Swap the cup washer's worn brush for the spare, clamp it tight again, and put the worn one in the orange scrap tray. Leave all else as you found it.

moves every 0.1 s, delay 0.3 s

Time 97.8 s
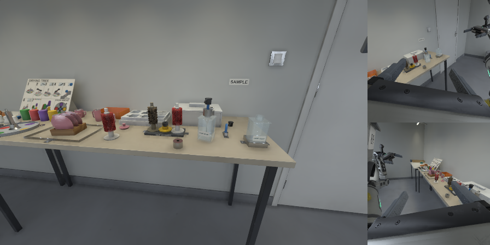C520 R552499283412507546542470586110e628553226 L421498273572507569563537431110e378567231 E489520

hold
R500498500 L500498500
R500494500e500494500 L500494500e500494500
R500488500e500488499 L500488500e500488500
R500483500e500482500 L500482500e500482500
R500478500e501478503 L500477500e499477499
R500474500e501476504 L500474500e498474499
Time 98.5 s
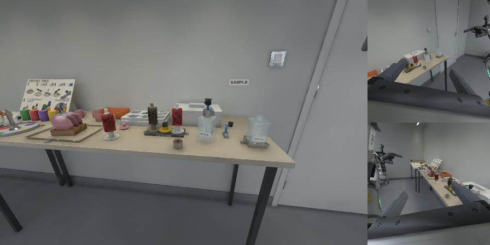C520 R552498283412507546542470586110e628553226 L421498273572507569563537431110e378566231 E489520

R500476500e501477502 L500477500e499477499
R500479500e500479500 L500479500e500480500
R500479500e500480500 L500480500e500480500
R500480500e500481499 L500481500e500481500
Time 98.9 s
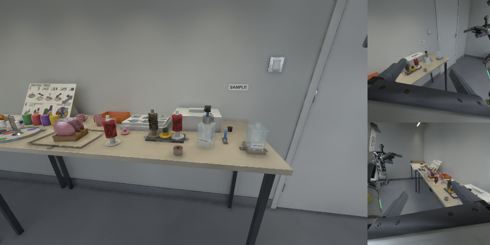C520 R552497283412508546542470586110e629552227 L421496273572507569563537431110e378564230 E489520

R500482500e500482499 L500482500e501482500
R500481500e500481499 L500480500e501481501
R500479500e500479499 L500479500e500479501
R500480500e500480499 L500481500e500481500
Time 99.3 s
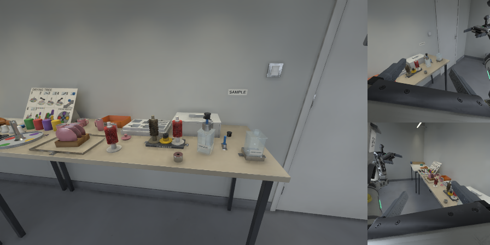C520 R552497283412507546542470586110e629552227 L421497273572507569563537431110e378565230 E489520

R500481500e500481500 L500481500e500481499
R500481500e500481500 L500480500e500480500
R500480500e500480500 L500479500e500479500
R500479500e500479500 L500479500e500479500
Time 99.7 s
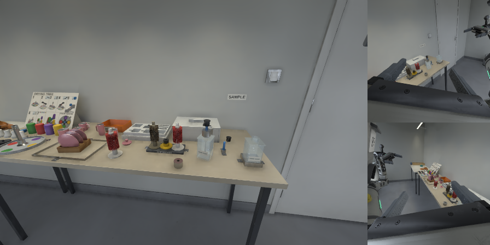C520 R552497283412507546542470586110e629552227 L421497273572507569563537431110e378565230 E489520

R500479500e500479500 L500480500e500480500
R500480500e500480500 L500481500e500481500
R500483500e499483498 L500483500e501484501
R500489500e498487494 L500488500e503489502
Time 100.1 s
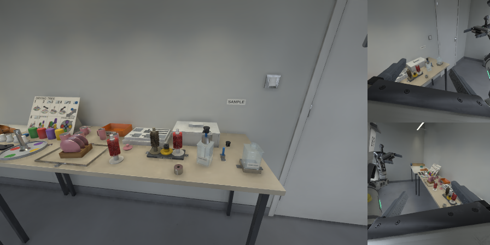C520 R552497283412507546542470586110e629552227 L421497273572507569563537431110e378565230 E489520

R500495500
hold
R500500500
hold
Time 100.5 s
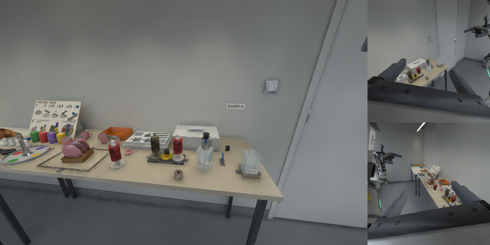C520 R552499283412507546542470586110e628553226 L421499273572507569563537431110e379567231 E489520

hold
hold
B503500506
B509500516
B516500529
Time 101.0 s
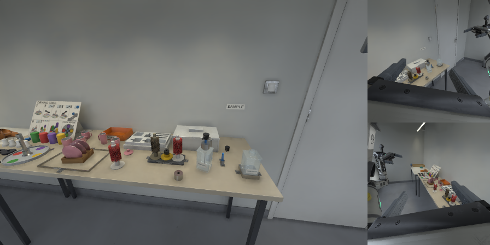C520 R552499283412507546542470586110e628553226 L421499273572507569563537431110e378567231 E489520

L499500501 B523501541
B529502552
R499500501 L499500500 B534502561
B538502568
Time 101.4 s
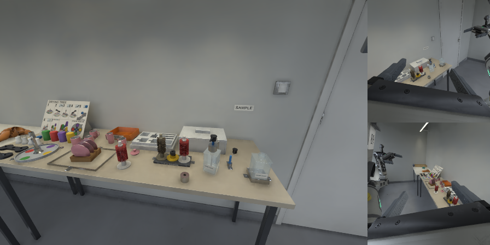C520 R552499283412507546542470586110e628553226 L421498273572507569563537431110e378567231 E489520

R499500501 B541502573
B542503577
L499500500 B543503579
B543503578
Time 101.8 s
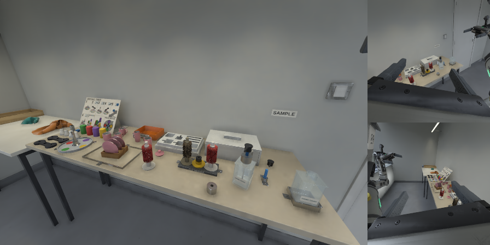C520 R552499283412507546542470586110e629553220 L421498273572507569563537431110e379567232 E489520

B541503574
B538503569
B534502562
L500500499 B529502553
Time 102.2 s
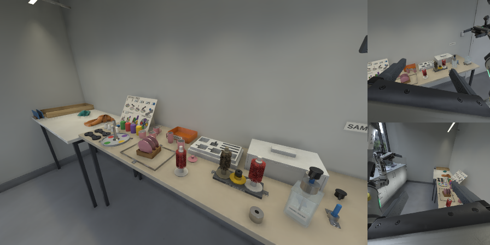C520 R551499283412507546542470586110e628553226 L421498273572507569563537431110e378566230 E489520

B523501542
B517501531
B510500518
R501500499 L501500500
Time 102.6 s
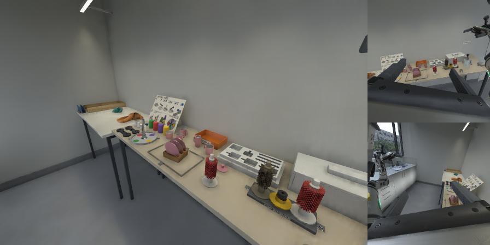C520 R551499283412508546542470586110e629553226 L421498273572507569563537431110e378566230 E489520

R502500498 B503500493
B507500482
R500500501 L500500502 B513500471
B518499462
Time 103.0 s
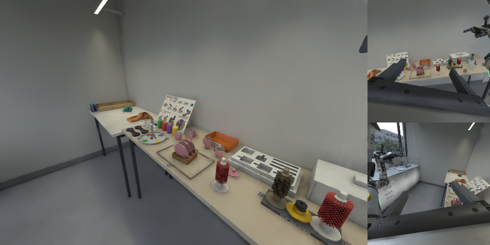C520 R552499283412507546542470586110e628553227 L421498273572507569563537431110e378567230 E489520

B522499452
R501500500 L501500501 B525498443
B528498435
B531498429
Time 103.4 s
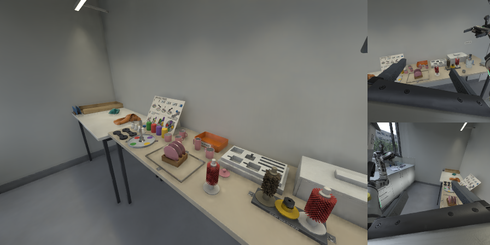C520 R552499283412507546542470586110e628553226 L421498273572507569563537431110e378567231 E489520

B533498425
B535498421
B536498419
B536497419
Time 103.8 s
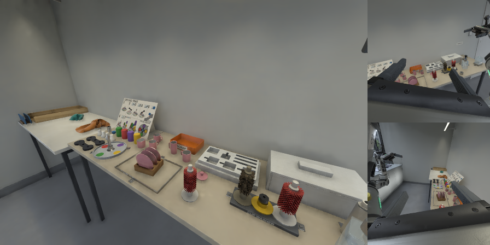C520 R552499282412507546542470586110e628553226 L421499274572507569563537431110e379567231 E489520

B535497420
L501499500 B533497423
B531498427
B529498433
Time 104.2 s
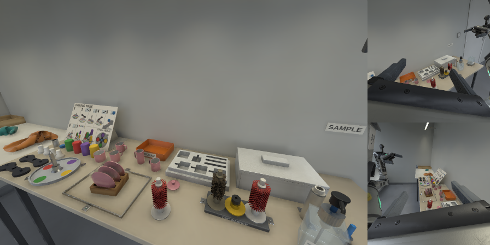C520 R552499282412507546542470586110e628553226 L421499274572507569563537431110e379567231 E489520

B527499440
B523499448
L500500499 B519499457
B514499467
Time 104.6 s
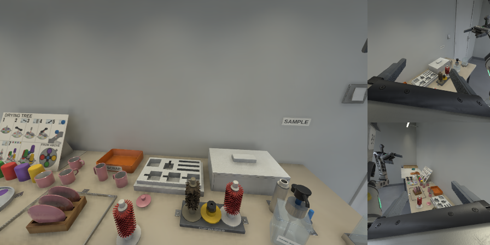C520 R552499282412507546542470586110e628553226 L422498274572507569563537431110e378566231 E489520

B510500477
L499500499 B505500488
R499500500
L499500498
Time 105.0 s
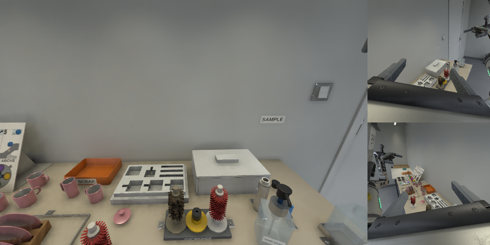C520 R552499282412507546542470586110e628553226 L422498274572507569563537431110e378566231 E489520

hold
L500500500
hold
hold
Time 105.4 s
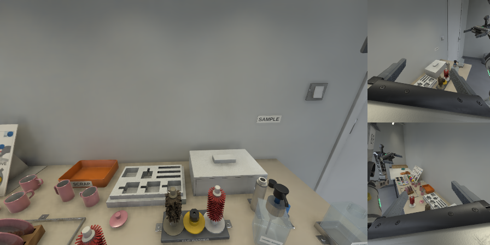C520 R552499283412507546542470586110e628553226 L421498273572507569563537431110e378567231 E489520

hold
E504511
E513536
E524568
E533593
E535600
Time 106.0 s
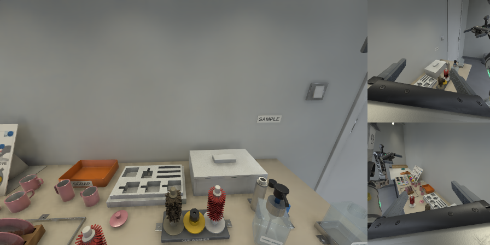C521 R552498282412507547543470585110e628553225 L422498274572507569562537431110e378566232 E489522

E530584
hold
hold
hold
